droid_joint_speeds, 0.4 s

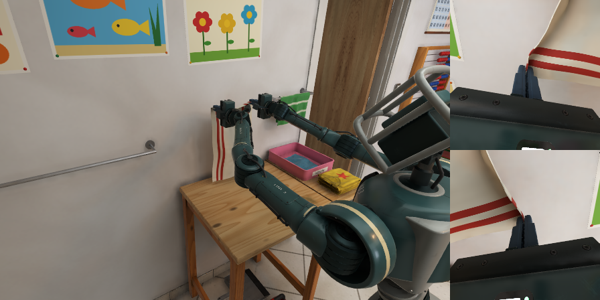R joints 90 4 -57 39 4 -36 -37, 822 -101 439, 100 0 -1, 1 1 100, 2. L joints 98 9 -84 43 14 -36 -18, 818 108 436, 100 1 0, 0 0 -100, 2. Torso joints 411. Base. Camera -165 665 762, 77 -47 -43, -52 -85 1

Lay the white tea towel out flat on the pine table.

[-0.18, 0.10, -0.01, 0.27, -0.14, -0.09, 0.13, 1.00, -0.13, 0.11, 0.01, 0.25, -0.20, -0.11, 0.17, 1.00, 0.000, 0.000, 0.000, 0.000]
